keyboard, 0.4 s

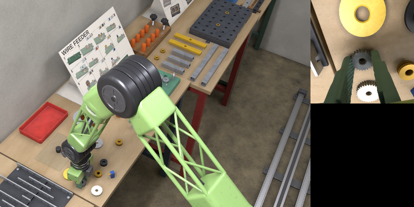R -158 1349 835, 0 100 0, 39 -1 92, 28. Base. Camera 1352, 7 72 69, 100 -9 0

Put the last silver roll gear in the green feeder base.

> d3 r18 w4 x11
